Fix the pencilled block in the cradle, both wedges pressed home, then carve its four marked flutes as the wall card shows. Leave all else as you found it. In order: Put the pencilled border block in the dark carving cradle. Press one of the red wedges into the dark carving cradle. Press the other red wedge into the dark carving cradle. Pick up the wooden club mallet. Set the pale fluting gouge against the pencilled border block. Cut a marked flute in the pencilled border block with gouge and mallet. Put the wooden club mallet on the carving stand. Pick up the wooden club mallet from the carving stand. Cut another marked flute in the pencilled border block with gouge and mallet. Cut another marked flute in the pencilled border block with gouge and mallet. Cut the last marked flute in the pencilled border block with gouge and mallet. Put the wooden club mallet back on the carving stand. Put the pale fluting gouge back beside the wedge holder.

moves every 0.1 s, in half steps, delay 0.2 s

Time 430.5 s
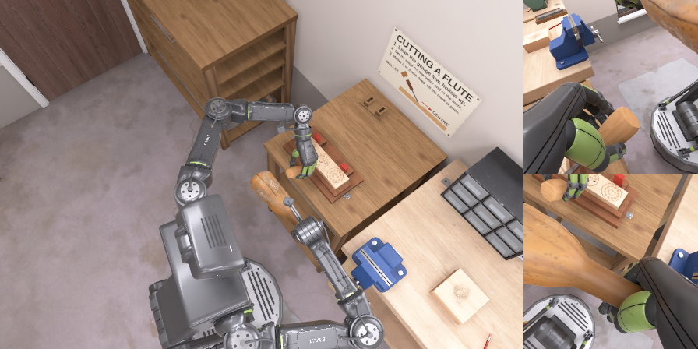C565 R518809339455589491569541559000t513552618i520539621m505535617r489544618l473547608e559774262 L522827404468591476447503584032t515476624i521429625m504431625r488435622l472434609e454774433

R599572558490546485500
R579556553493538488500 L499498498
R494488494508500502500i497480487l499500500e501494493 L495496496500500500500
R412418425520466516500i498484489 Lt510457483i499519494m501512496
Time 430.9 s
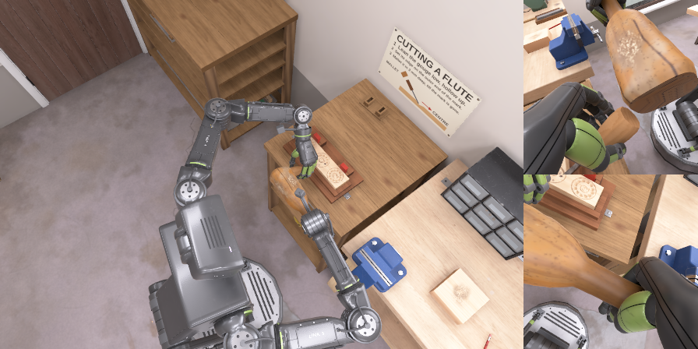C565 R531819347460592493582539541000t513552618i520539620m505535617r489544618l473547608e558776268 L523827404468592476446503584032t513477624i521429625m504431625r487434622l472434609e454774433

R395408411518460517500i497481487 Lt511457482i499520493r500507498
R438448449512476509500i497479486l501500500
R486482487506496506500l500500501
Rl501500500 L502502504t505458483i499523492r501506498
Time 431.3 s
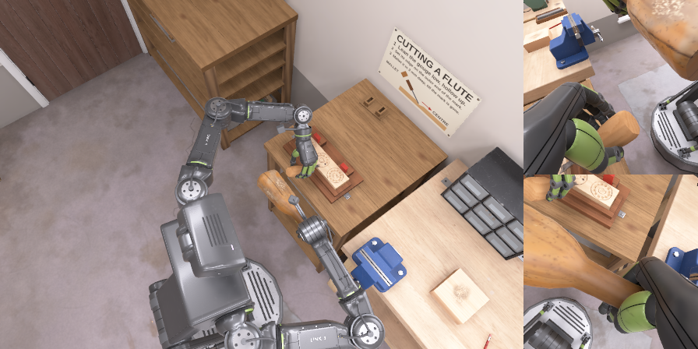C565 R520811339456590492571540558000t513552618i520539621m505535617r489544618l472547608e559774261 L522827404468592476447503584032t511479624i521432625m504432625r487434622l472434609e454774433

hold
hold
Lt503458483
hold
